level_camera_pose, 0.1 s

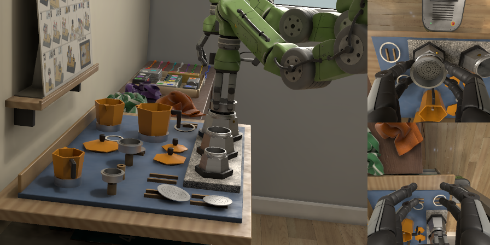R 121 309 1874, 0 100 -1, 100 0 -9, 45, tips 19 -30 147, 18 31 146, -18 30 147, -18 -30 146. L 138 371 1588, 1 100 0, -11 0 -99, 54, tips 19 34 146, 18 -35 146, -18 -36 147, -18 35 146. Base. Camera 1329, 2 26 96, 100 -8 0
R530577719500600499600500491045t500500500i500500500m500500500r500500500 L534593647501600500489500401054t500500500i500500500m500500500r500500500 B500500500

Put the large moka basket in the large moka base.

L534593647499600502489502401039t500496499i500504499m500505499r500496499
